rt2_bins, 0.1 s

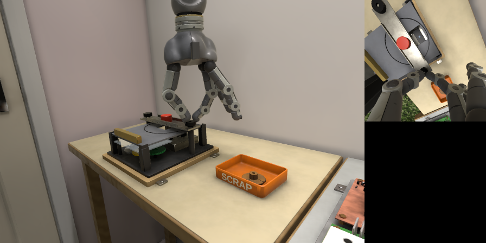R 550 -116 921, 1 5 -100, 67 -74 -3, 2, tips 0 -14 176, 30 105 172, 0 11 178, -30 99 174. Camera 138 -383 1028, 79 56 -25, 57 -82 -7

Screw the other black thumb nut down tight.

0 128 127 128 129 130 86 254 128 128 128 128 128 128 128 128 128 128 128 128
